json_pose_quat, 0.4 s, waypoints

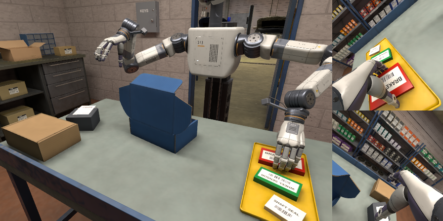R 595 -265 313, 38 3 -93, 92 9 38, 96, tips 15 -12 123, 21 105 124, 4 106 126, -12 107 122, -28 105 102. L 505 444 19, 1 -5 -100, -100 -5 0, 88, tips 15 8 124, 21 -96 125, 4 -95 125, -13 -95 122, -27 -88 109. Base. Camera 1185 427 450, -76 -52 -40, -56 83 -1
{"right": {"position": [0.595, -0.265, 0.313], "rotation": [0.130, 0.661, 0.725, 0.142], "gripper": 0.096, "thumb": [0.015, -0.012, 0.123], "index": [0.021, 0.105, 0.124], "middle": [0.004, 0.106, 0.126], "ring": [-0.012, 0.107, 0.122], "little": [-0.028, 0.105, 0.102]}, "left": {"position": [0.505, 0.444, 0.019], "rotation": [0.015, 0.724, -0.689, 0.018], "gripper": 0.088, "thumb": [0.015, 0.008, 0.124], "index": [0.021, -0.096, 0.125], "middle": [0.004, -0.095, 0.125], "ring": [-0.013, -0.095, 0.122], "little": [-0.027, -0.088, 0.109]}, "base": [0.000, 0.000, 0.000]}

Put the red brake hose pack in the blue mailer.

{"right": {"thumb": [0.016, -0.012, 0.123], "index": [0.021, 0.106, 0.125], "ring": [-0.012, 0.106, 0.122]}, "left": {"gripper": 0.085, "middle": [0.004, -0.087, 0.125], "ring": [-0.013, -0.087, 0.122], "little": [-0.027, -0.078, 0.109]}}
